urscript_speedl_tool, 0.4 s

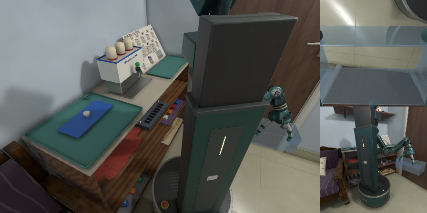R 615 698 668, 0 100 0, -66 0 75, 148, tips 0 -88 149, 73 42 151, -87 50 142. Base. Camera 1362, -1 61 79, 100 2 0

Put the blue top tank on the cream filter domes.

speedl(in_tool([0.000, 0.001, -0.084, 0.00, 0.00, 0.00]), a=5)
rq_move(0)
set_thumb([0.000, 0.000, 0.000])
set_index([0.000, 0.000, 0.000])
set_middle([0.000, 0.000, 0.000])
set_base([0.000, 0.000, 0.000])
